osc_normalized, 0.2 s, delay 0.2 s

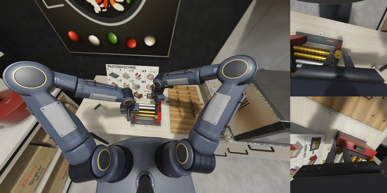R 430 -114 975, 0 1 -100, -95 -31 0, 25. L 329 71 974, 0 0 -100, 3 100 0, 32. Base. Head -3 55. Camera 45 -4 1595, 57 -3 -82, -6 -100 0

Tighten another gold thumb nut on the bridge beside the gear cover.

[0.001, -0.005, 0.002, 0.003, 0.002, 0.642, 0.27, -0.001, -0.002, 0.003, -0.001, 0.001, 0.646, 0.36, 0.000, 0.000, 0.000, 0.000, 0.000]
